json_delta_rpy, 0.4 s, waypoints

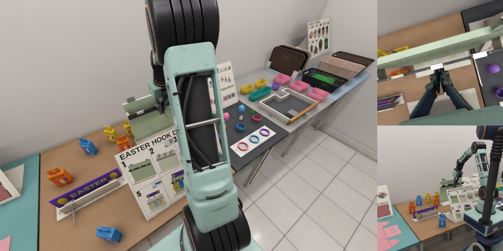R 575 -138 204, 23 0 -97, 0 -100 0, 3. Base. Camera -11 90 694, 60 -40 -70, -55 -83 0

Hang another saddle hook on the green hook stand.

{"arm": {"position": {"x": -0.8, "y": 0.6, "z": 0.0}, "grip": 0.14}, "base": {"forward": 0.1, "left": 0.2, "turn_left": 0.0}}
